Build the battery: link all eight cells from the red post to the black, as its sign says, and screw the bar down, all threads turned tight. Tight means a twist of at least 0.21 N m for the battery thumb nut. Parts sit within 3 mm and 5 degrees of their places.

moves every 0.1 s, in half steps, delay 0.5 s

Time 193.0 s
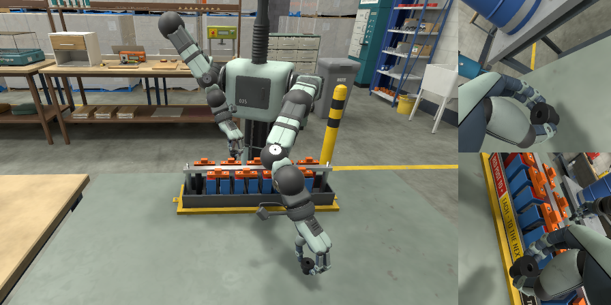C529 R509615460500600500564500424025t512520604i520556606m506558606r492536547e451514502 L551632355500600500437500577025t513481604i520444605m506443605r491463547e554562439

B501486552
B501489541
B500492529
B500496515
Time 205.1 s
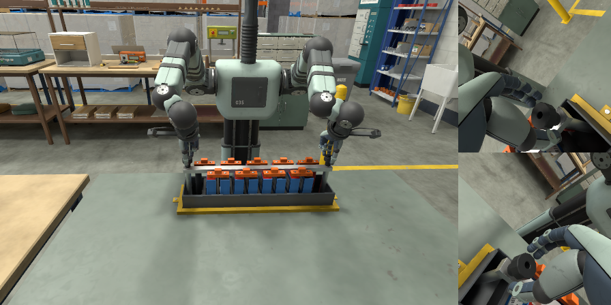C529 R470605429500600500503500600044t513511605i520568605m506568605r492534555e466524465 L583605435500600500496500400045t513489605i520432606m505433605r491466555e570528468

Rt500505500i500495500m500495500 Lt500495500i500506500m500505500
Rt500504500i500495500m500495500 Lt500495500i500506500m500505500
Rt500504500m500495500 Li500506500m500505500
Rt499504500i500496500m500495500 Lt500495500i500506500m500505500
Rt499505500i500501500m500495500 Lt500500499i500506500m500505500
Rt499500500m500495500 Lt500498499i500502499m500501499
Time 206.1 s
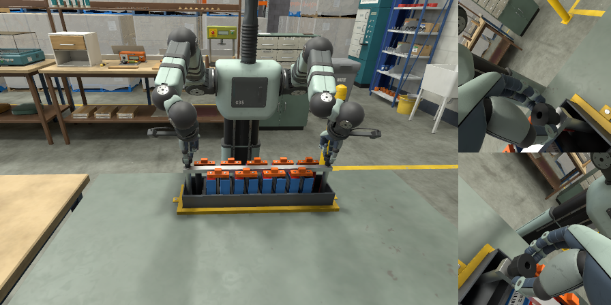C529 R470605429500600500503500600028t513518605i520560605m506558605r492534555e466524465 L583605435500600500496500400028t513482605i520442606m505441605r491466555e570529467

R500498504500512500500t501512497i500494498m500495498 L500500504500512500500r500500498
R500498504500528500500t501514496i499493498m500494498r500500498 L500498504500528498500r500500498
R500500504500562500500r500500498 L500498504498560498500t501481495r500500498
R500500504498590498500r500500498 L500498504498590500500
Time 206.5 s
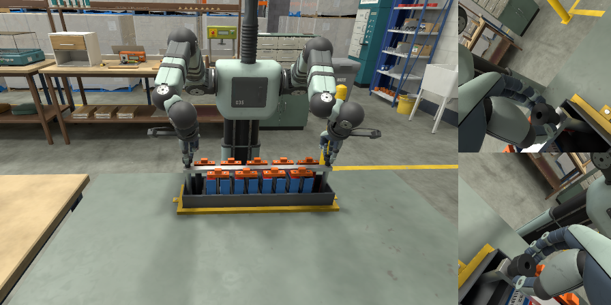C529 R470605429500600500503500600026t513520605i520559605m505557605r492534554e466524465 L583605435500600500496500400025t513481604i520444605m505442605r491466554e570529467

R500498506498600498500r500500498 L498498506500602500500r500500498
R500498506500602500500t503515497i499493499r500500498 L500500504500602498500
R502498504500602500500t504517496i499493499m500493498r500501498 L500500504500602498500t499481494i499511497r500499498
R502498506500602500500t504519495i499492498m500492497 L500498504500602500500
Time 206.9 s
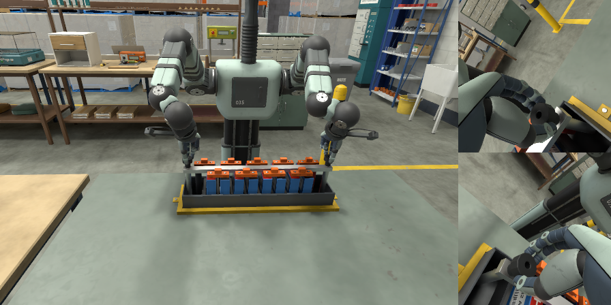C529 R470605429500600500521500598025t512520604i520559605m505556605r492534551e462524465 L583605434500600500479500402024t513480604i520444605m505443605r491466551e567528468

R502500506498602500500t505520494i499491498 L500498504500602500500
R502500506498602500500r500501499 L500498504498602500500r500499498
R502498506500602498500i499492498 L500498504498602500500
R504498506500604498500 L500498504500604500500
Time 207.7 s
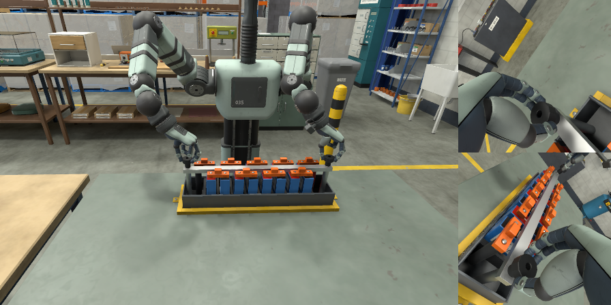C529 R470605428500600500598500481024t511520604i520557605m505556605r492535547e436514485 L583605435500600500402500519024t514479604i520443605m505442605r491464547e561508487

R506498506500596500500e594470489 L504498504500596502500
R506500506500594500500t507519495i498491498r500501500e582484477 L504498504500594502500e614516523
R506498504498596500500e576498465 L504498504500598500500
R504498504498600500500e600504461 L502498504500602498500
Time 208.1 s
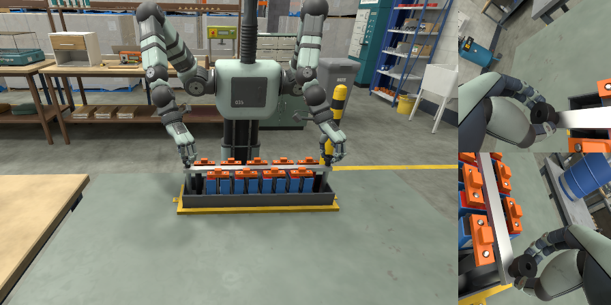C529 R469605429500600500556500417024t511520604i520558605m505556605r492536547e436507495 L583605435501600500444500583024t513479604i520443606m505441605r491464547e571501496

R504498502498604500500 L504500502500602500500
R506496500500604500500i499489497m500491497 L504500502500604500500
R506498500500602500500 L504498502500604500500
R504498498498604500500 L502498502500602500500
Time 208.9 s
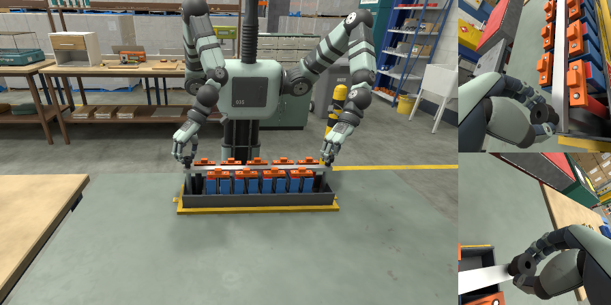C529 R469605429500600500420501440024t513521604i519559606m505557605r492537547e473503487 L583605435500600500580500560024t512479604i520443605m504442605r491464547e612509501

R502496500500604500500 L500498504500602498500
R502498500498604500500t503519494 L500498504500602498500
R502498500498604498500e504552462 L500498504500602498500
R500496500498600498500 L498498504500600498500
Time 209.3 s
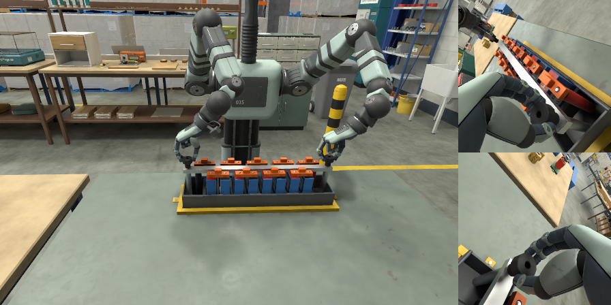C529 R470605429500600500401500514024t513521604i520559605m505557605r492537547e484511478 L583605435500600500599500486024t513479604i520443605m504442605r491464547e611516489

R500496502500576498500e480526478 L498498504500576498500
R500498502500546498500 L498498504500544498500
R500496504500520500500 L500498504500520500500
R500496504500506500500
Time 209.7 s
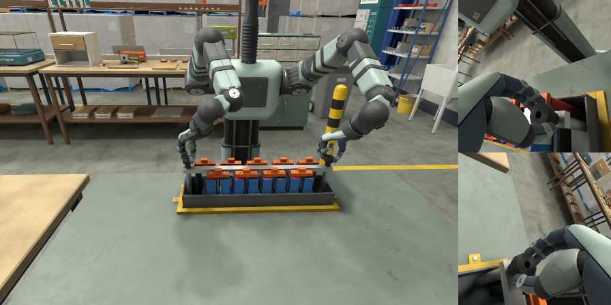C529 R470605429500600500440500580024t513521604i520559605m505557605r492537547e485523468 L583605435499600499559500420024t513480604i520444605m504442605r491464547e599523476

hold
Rt502514496i499491497m500493497
Rt502512497i499492498m500494498
Lt499481494m501509496
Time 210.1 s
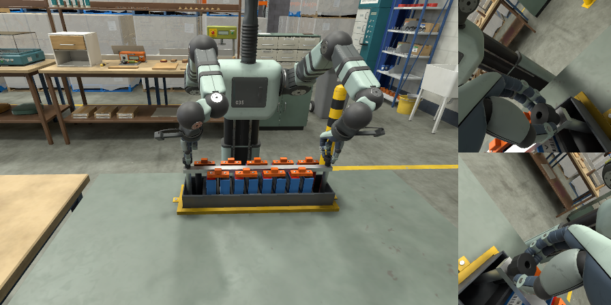C529 R470605429500600500485500599024t513521604i520559605m505557605r492537547e481528463 L583605435500600500514500401024t514480604i520444605m504443605r491464547e585524471

L498498504
L496496504
hold
hold
Rt501508499i499495499m500496499 Lt500488497i499506498m500506498
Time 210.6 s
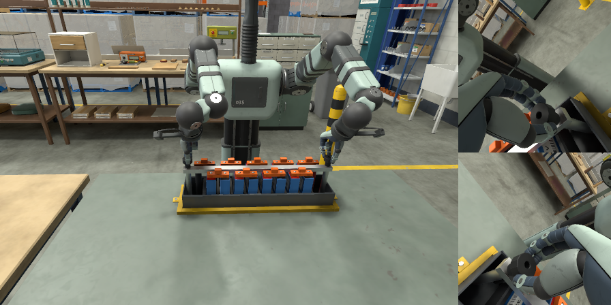C529 R470605429500600500486499599025t513520604i520559605m505557605r492537547e481529463 L583605435500600500514500401024t514480604i520444605m504443605r491464547e584525470

R500498504498498500500t500501500i500499500m500499500 L498496504498498500500t500498500i500501500m500501500
R500498504498488500500t500499500i500501500m500501500 L498498504498488500500t500501500i500499500m500499500
R498500504500474500500 L498498504500474500500
R498500504500442500500t500499500i500501500m500501500 L500500502500444500500t500500499i500499500m500499500
R500500504500412500500t500499500m500501500 L500500502500412502500t500500499i500499500m500499500
R500498504500400502500t500496500i500504500m500504500 L500498504500400502500t500504500i500496500m500496500
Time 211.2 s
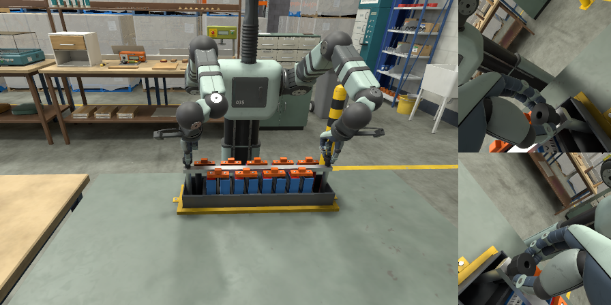C529 R470605429500600500486500599025t513520605i520559605m505557605r492537547e481529463 L583605435500600500514500401025t513481604i520444605m506443605r491464547e584525470

R500498504500398502500t500493500i500507500m500509499r500499503 L500498504500398502500t500508501i499490500m500493500r500501503
R496500504500398502500t500493500i500508500m500510499r500498505 L498498504500398500500t500506501i499491500m500492500r500501504
R494500502500398500500t499495500i500505500m500506500r500498506 L496498502500398500500t500503500r500501504
R494498500500398500500i500501500m500501500r500499505e504454552 L496498502500398500500m499498500r500501505e543472562
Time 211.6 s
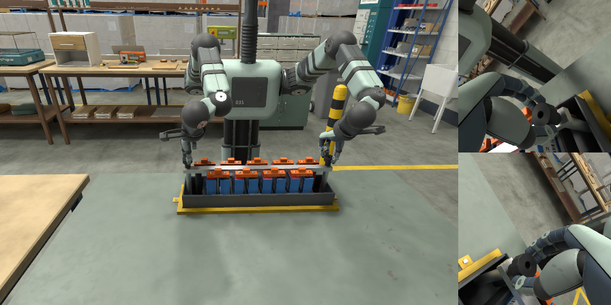C529 R470605429500600500463500593029t513519605i520561606m505559606r492537547e484526465 L583605435500600500537500407029t513483604i521442605m506441605r491464547e591524472

R496500502500400500500i500498500e482458544 L496498502500398502500r500501504
R498500502500400500500e460462536 L498498502498398502500r500501504
R498498500498398500500r500500501 L498498500500398500500
R496498500498398500500 L496498500500400500500
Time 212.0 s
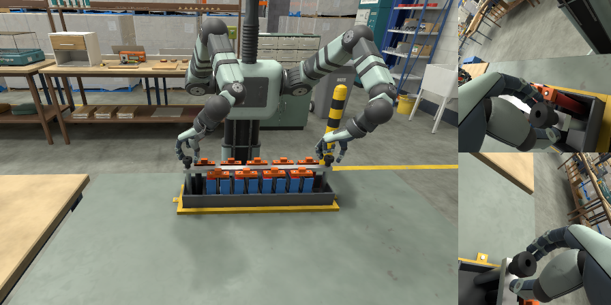C529 R470605429500600500408500540042t513513605i520567606m505567605r492535550e488516475 L583605435500600500592500460042t513489605i520434606m506435605r491465549e606519483

R496500500500398500500 L496496500500400500500
R496500500500400502500 L498496500500400500500
R496500500500402502500 L496498500500402500500
R498500500500404500500 L496498500500404500500e408468483
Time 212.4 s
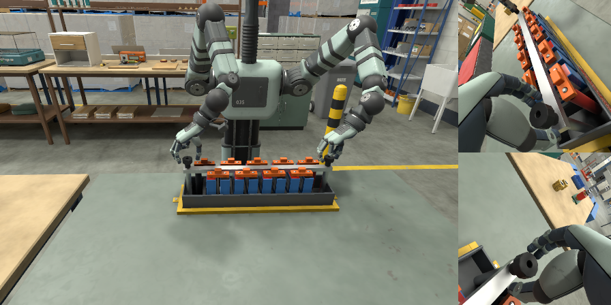C529 R470605429500600501407500463045t512511605i520568606m505568605r492534554e484506485 L583605435499600500593501537044t513489604i520432606m505433605r491466554e613513497

R498500502500406500500 L496498500500406500500e422484475
R498500502500404502500 L498500500500404500500e436500463
R500500502500398502500e410540505 L500498500498400502500
R502498502500396500500 L502498500498396502500e394508459
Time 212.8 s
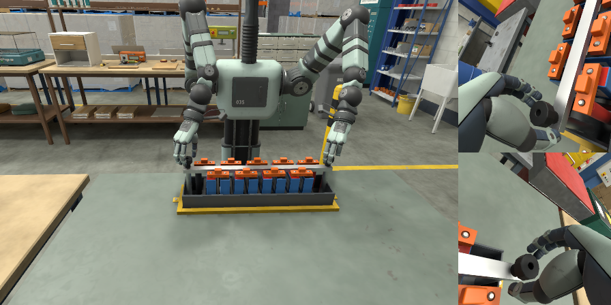C529 R470605429500600500459500409045t512511605i520567606m505568605r492534555e468500492 L583605435500600500541500591044t513489604i520432606m505433605r491467555e607505504

R502498502500396500500 L502500502500396500500
R500500502500396502500 L502500502500396500500
R502500502500396502500 L504500502500396502500
R506498502500398502500 L504500502500396502500
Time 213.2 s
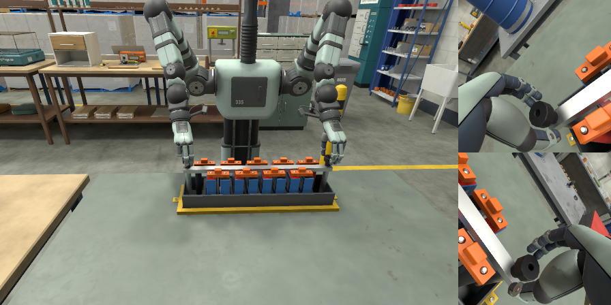C529 R470605429500600500531500405045t512511605i520567606m505568605r492534555e439505496 L582605435500600501469499595044t513489604i520432606m505433605r491467555e590501499

R506498504500398502500 L504500502500396502500
R504498504500396500500 L504500504500398500500
R502498504502398500500 L504500504502398500500
R500498504502398502500 L502500504500398502500
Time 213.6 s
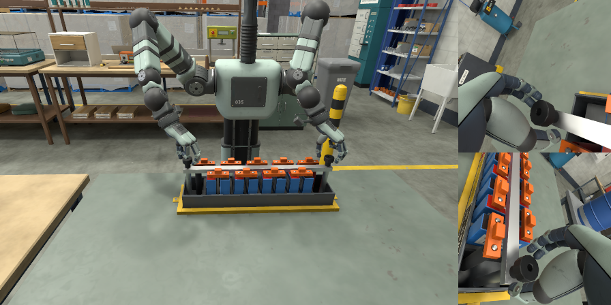C529 R469605429500600500589500455045t512511605i520567606m505568605r492534555e430512491 L582605435500600500411500545044t513489604i520432606m505433605r491467555e570505490

R502498504500398502500 L502500504500398502500
R504498506500400502500 L504500506500400502500e502552462
R504498506500400502500 L502500506500400502500
R502496504502422502500 L502498506500422502500e524528478
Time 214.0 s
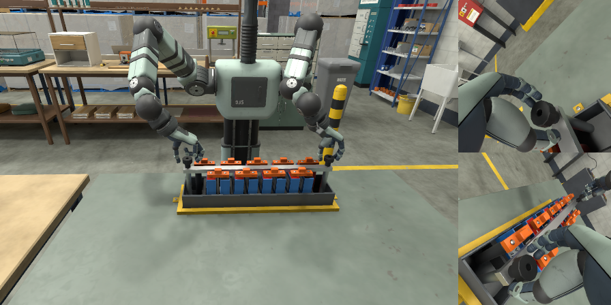C529 R470605429500600499591500541045t512511605i520567606m505568605r492534555e441520475 L583605435500600500409500459044t513489604i520432606m505433605r491466555e563517476

R502496504502454500500 L502500504500454502500
R500500506500478500500 L500498506500480500500e512504496
R496500504 L496498506500494500500
hold
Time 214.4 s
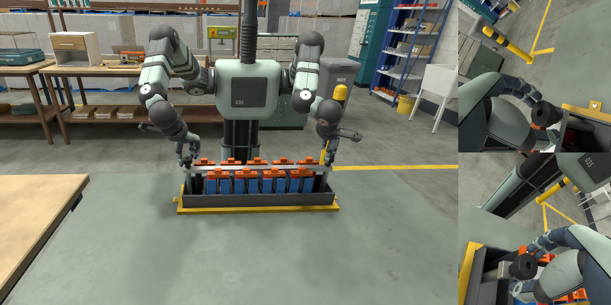C529 R470605429500600499535501594045t512511605i520567606m505568605r492534555e460523466 L582605434500600499465499406044t513489604i520432606m505433605r491467555e566528468

hold
hold
hold
L502500504
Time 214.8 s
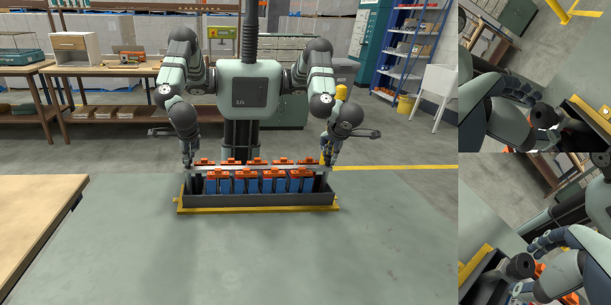C529 R470605429500600500504500600045t512511605i520567606m505568605r492534555e466523465 L583605434500600500496500400044t513489604i520432606m505433605r491466555e570529467

L502502504
hold
hold
Ri500499500 Lt500499500i500501500m500501500
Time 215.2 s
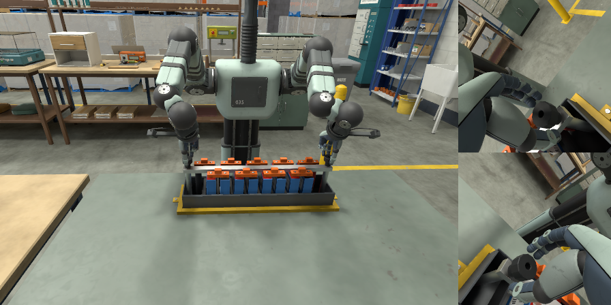C529 R470605429500600500504500600045t512511605i520567606m505568605r492534555e466523465 L582605435500600500496500400044t513489604i520432606m505433605r491466555e570528467

Rt500504500i500495500m500496500 Lt500496500i500504500m500504500
Rt500505500i500495500m500495500 Lt500495500i500505500m500505500
Ri500494500m500495500 Lt500495500i500505500m500505500
Rt500505500i500494500m500495500 Lt500496500i500505500m500505500
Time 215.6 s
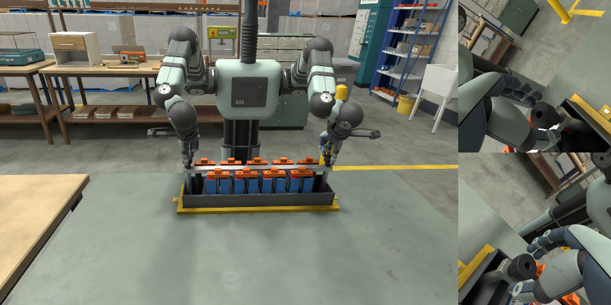C529 R470605429500600500504500600045t512511605i520567606m505568605r492534555e466523465 L583605435500600500496500400044t513489604i520432606m505433605r491466555e570529467

Rt500505500i500494500m500495500 Lt500496500i500506500m500505500
Rt500505500i500494500m500495500 Lt500496500i500506500m500505500
Rt500505500i500498500m500495500 Lt500499500i500506500m500505500
Rt500500499m500495500 Li500502500m500501500
Rt500503499i500496499m500499500 Lt500492498i499505498m500503498r500500499
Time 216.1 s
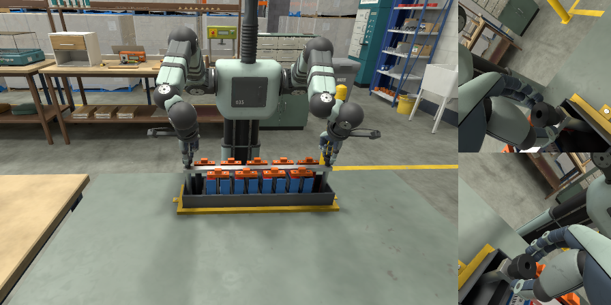C529 R470605429500600500504500600035t513515605i520561606m505563605r492534555e466523465 L583605435500600500496500400034t513484604i520437606m505438605r491466555e570529467

Rt501511497i499492498m500497498r500500499 Lt501483496i499508497m500506497r500500497
Rt502519495i499489497m500494497r500500497 Lt502479494i499510497m500509496
Rt502523494i498487497m500491497 Lm500508497
R500498502500508500500t502521494i498487496 L500498504500508500500i499511497m500509497r500500498
R500498502500520500500r500500498 L502498504500520500500t502481495r500500498
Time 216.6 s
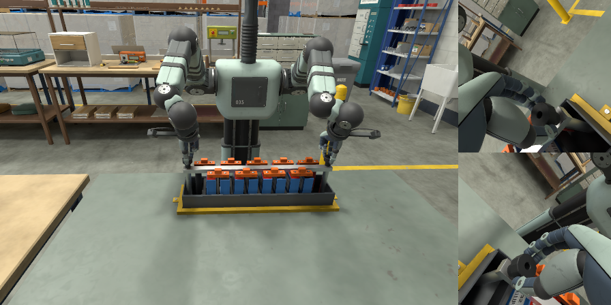C529 R470605429500600500504500600028t512517605i520558606m505557606r492534555e466523465 L583605435500600500496500400028t513483605i520442606m505442606r491466555e570529467

R500500504498548498500r500500498 L500498504500548500500r500500498
R500500504498580498500t504520494m499491496r500500498 L500498504500580498500r500500498
R500500504500596500500 L500498504498598498500
R500498504500602500500t504517496i498489497m500494498r500500498 L500498504498602500500r500499498
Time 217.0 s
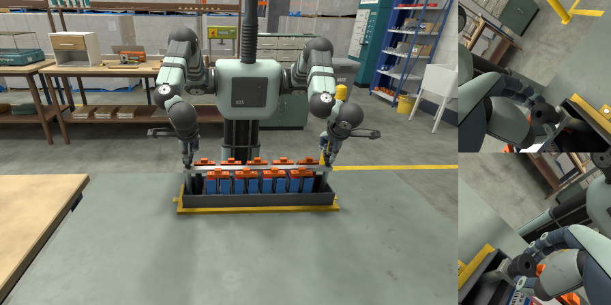C529 R470605429500600500505500600024t512520604i521557606m505557605r492534552e466523465 L583605435500600500495500400025t513480604i520443605m505443605r491466552e570529467

R502498504500604500500t504516496i498490497 L502498504500602500500
R502500506500602498500t505519495i498489497r500501498e428482555 L500498504500602498500
R500500506498602498500t505521494i498488497m500492497 L500498502498602498500r500499499
R502500506498602500500t505522494r500501499 L500498502498602500500
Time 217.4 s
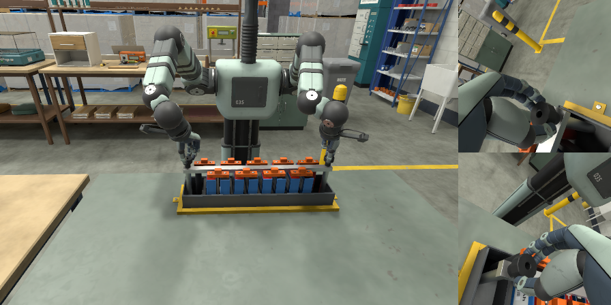C529 R470605429500600500548500588024t511520604i521557606m505556605r492534550e455522467 L583605435500600500451500413025t513480604i521443605m505443605r491466550e564525470

R502500506500604500500r500501499 L500498502500602500500e530460542
R502500506500604500500 L500498502500602500500
R504500506500602500500 L500498502500602500500r500499499
R504500508500602500500 L500498502498602500500
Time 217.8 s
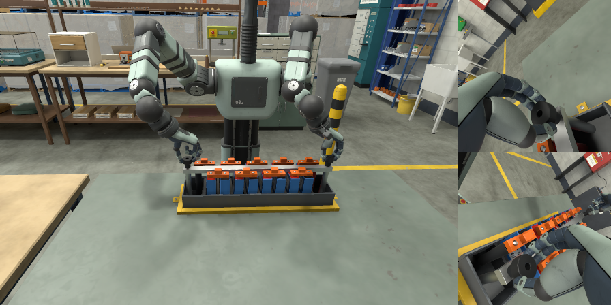C529 R470605429500600500596500528025t511519604i520556605m505556605r492535548e438518477 L583605435500600500404500473025t514480604i521442605m505443605r491465548e560514480

R504500508500600500500t507522494 L500498502498600502500
R504500506500598500500 L500498502500600502500
R504500506500596500500e576468487 L502498504500598500500
R504500506498596500500e570482475 L502498504500594500500e628520529
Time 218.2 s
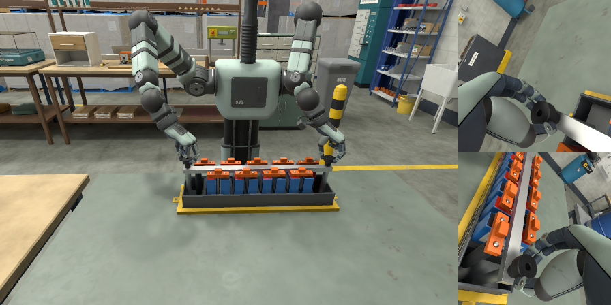C529 R470605428500600500582500442024t510519604i520556606m505556605r492536547e430511493 L583605435501600500418500557025t514479604i521442605m505443605r491464547e568503493

R504500506498596500500e564498457 L500498502500594500500
R504498506500598500500e580504447 L500498502500600500500
R504498504500602500500t508521494i498487496 L500498502500604502500
R506498502498604500500 L502498504500604502500
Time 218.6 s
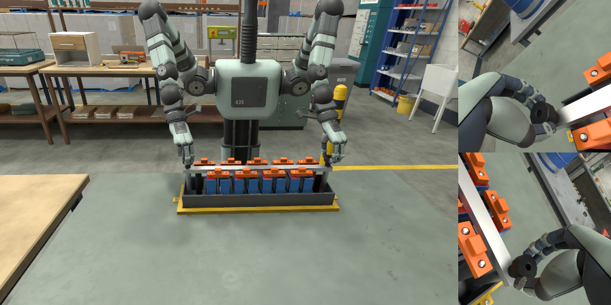C529 R469605429500600501529500404024t510520604i520556606m505557605r492536547e438505496 L583605435500600500471500596024t513479604i521442605m505442605r491464547e584500498

R506498502498604500500e598524457 L502498504500604500500
R504498502498604500500 L500498504500604498500
R504498500500604500500e570538459 L500498504500602498500
R504498500500602500500 L500498504500602500500
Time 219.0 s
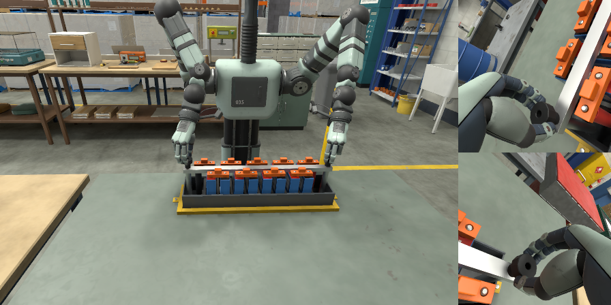C529 R469605429501600501457501410024t511520604i521557606m505557605r492536547e452504489 L583605435501600500544500590024t513479604i521443605m505442605r491464547e610506504

R504498500498602500500 L500498504500602500500
R502498500498604498500e540552458 L500498504500602498500
R502498500500604498500 L500498504500602498500
R502498500500602498500e536554464 L500498504502602498500
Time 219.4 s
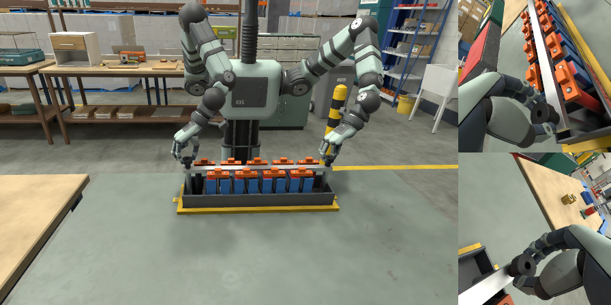C529 R469605429500600500405500468024t513520605i521557606m505557605r492536547e472507481 L583605435500600499595500532024t513480604i521443605m505442605r491464547e616514499

R502498500498602498500 L500498504502602498500
R502496500498602500500e500546468 L500498506500602498500
R500498500500588498500 L500498506500588498500t503482495i497512497m500510496
R500498502500558498500e480518484 L500498506500556498500
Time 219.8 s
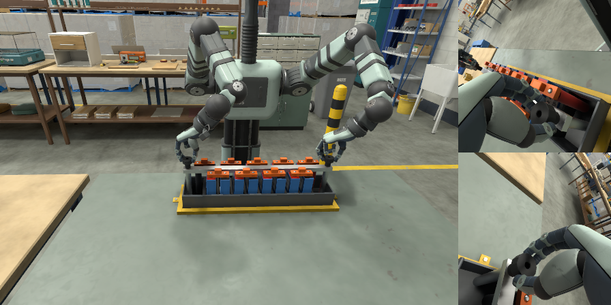C529 R470605429500600500410500544024t513520605i521558606m505557605r492536547e482517472 L583605435500600499590500456024t513480604i521443605m505442605r491464547e609519485

R500496502500530500500t504519494i497485495 L500496506500528500500
L502496504500510500500
L502498504t500480494i499511497m500507497
hold
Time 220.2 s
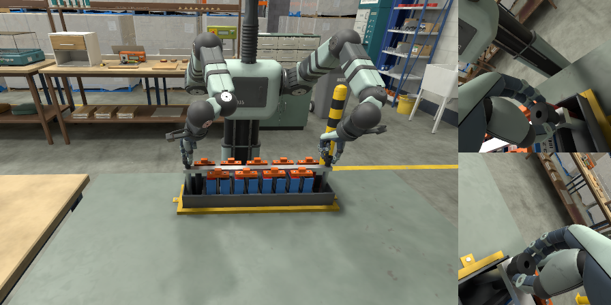C529 R470605429500600500467500594024t514521605i521558606m505557605r492536547e484527465 L583605434500600500533500405024t513480604i521443605m505443605r491464547e592523473

hold
Rt501511497i499492498m500495498 Lt500489498i499506499m501504499
Rt500501500i500499500m500499500 L500498504498496500500t500499500i499501500m500501500
R500498504498488500500t500499500i500501500m500501500 L500498504498488500500t500501500i499500500m500499500
